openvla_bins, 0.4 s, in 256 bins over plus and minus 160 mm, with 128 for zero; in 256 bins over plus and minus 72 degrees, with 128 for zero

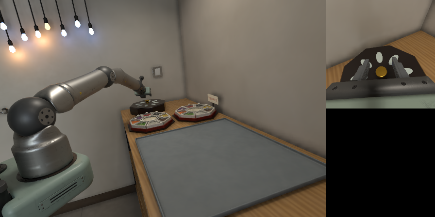R -127 -102 1428, 19 21 96, 98 -8 -18, 54. Camera 1208, -12 -96 -26

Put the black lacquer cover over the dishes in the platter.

130 149 134 128 128 129 126
